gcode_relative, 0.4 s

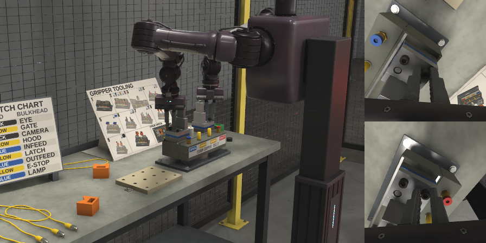R 431 -123 141, -5 7 -100, -83 -56 0, 13. L 467 90 139, 4 -7 -100, 87 50 0, 12. Base. Camera -726 1569 657, 59 -77 -25, -79 -61 1

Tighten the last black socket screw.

T1 G91 G1 X-1.0 Y-0.4 Z0.6 A0.0 B0.0 C-42.9 S6.6
T2 G91 G1 X0.7 Y0.1 Z0.0 A-0.2 B-0.1 C-43.1 S6.1
